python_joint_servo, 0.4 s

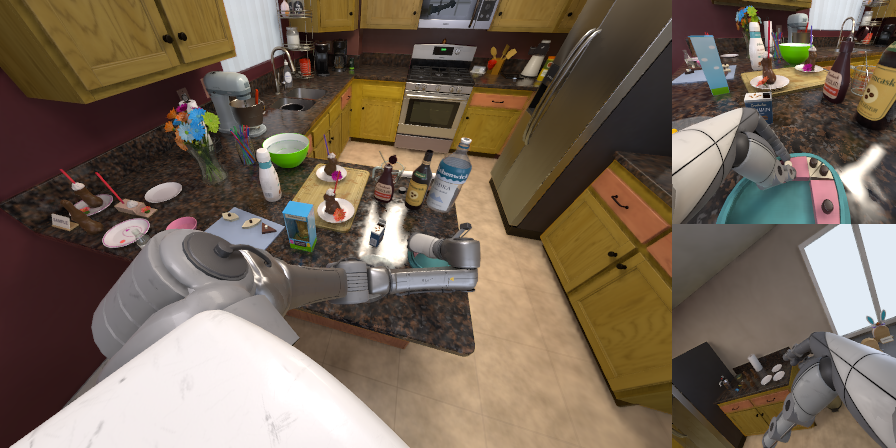R joints 15 100 48 132 -112 100 -52, 442 -396 667, 89 20 -42, 27 -95 13, 104, tips 9 -10 133, 25 112 135, 7 113 135, -11 113 131. L joints 39 7 -40 62 -14 -104 156, 719 197 42, 54 15 -83, 30 -95 2, 2, tips 16 -37 135, 17 -62 136, 7 -47 74, -11 -44 65. Torso joints 915. Base. Head 43 45. Camera 114 53 700, 51 48 -71, 69 -73 0
right.servo_j([0.261, 1.742, 0.831, 2.308, -1.955, 1.751, -0.903])
right.gripper.move(0.104)
right.move_thumb(0.009, -0.010, 0.133)
right.move_index(0.025, 0.112, 0.135)
right.move_middle(0.007, 0.113, 0.135)
right.move_ring(-0.011, 0.113, 0.131)
left.servo_j([0.681, 0.117, -0.703, 1.087, -0.253, -1.814, 2.726])
left.gripper.move(0.002)
left.move_thumb(0.016, -0.037, 0.135)
left.move_index(0.017, -0.062, 0.136)
left.move_middle(0.007, -0.047, 0.074)
left.move_ring(-0.011, -0.044, 0.065)
torso.move(0.915)
base.move(0.000, 0.000, 0.000)
head.move(0.757, 0.792)

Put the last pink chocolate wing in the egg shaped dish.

left.servo_j([0.682, 0.119, -0.699, 1.100, -0.254, -1.826, 2.718])
left.gripper.move(0.005)
left.move_thumb(0.016, -0.034, 0.135)
left.move_index(0.017, -0.065, 0.136)
left.move_ring(-0.011, -0.044, 0.066)
head.move(0.756, 0.792)
